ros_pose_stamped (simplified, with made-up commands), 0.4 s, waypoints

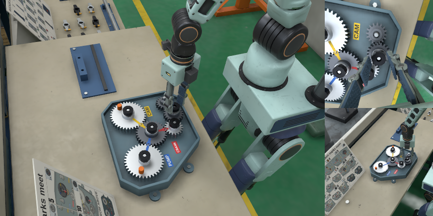R 299 -32 101, 0 0 -100, -91 -41 1, 40. Base. Camera 605 551 828, -27 -60 -75, -94 34 7
pose: {position: {x: 0.2986, y: -0.0319, z: 0.1013}, orientation: {x: 0.841, y: -0.541, z: -0.001, w: 0.003}}
gripper: {position: 0.0402}
base: {forward: 0.0000, left: 0.0000, turn_left: 0.000}

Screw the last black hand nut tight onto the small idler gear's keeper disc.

pose: {position: {x: 0.2991, y: -0.0315, z: 0.1012}, orientation: {x: 0.841, y: -0.540, z: 0.001, w: 0.000}}
gripper: {position: 0.0182}
base: {forward: 0.0002, left: -0.0002, turn_left: 0.000}
